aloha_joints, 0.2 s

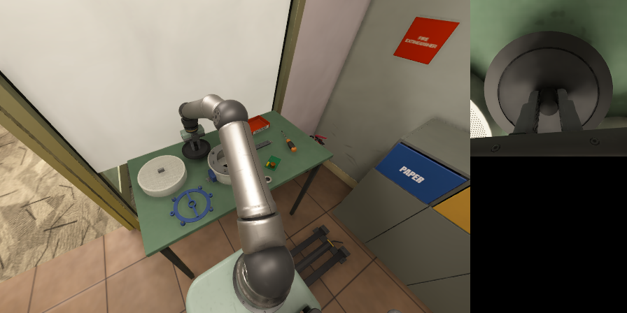R joints 18 57 26 67 -25 61 10, 696 -49 73, 0 0 -100, -1 -100 0, 21. Torso joints 512. Base. Camera 2 110 723, 59 -34 -73, -50 -86 0
[0.311, 0.992, 0.450, 1.175, -0.433, 1.062, 0.173, 0.19, 0.512, 0.000, 0.000, 0.000]

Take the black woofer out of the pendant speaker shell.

[0.309, 1.001, 0.446, 1.179, -0.435, 1.050, 0.175, 0.00, 0.512, 0.000, 0.000, 0.000]
